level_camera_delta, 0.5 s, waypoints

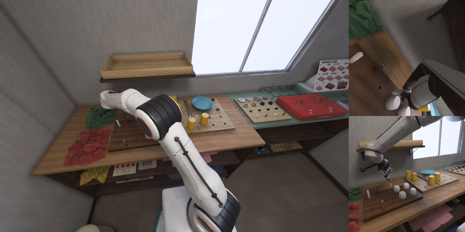R -260 601 634, 42 91 8, -14 -2 99, 1, tips 21 49 176, 23 78 178, 9 64 89, -15 60 80, -31 60 72. Base. Head -8 45. Camera 1590, 0 70 71, 100 0 0

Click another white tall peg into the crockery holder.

R467527498501499501499t502524492i504476490m500500500r500500500l501500500 B500500500
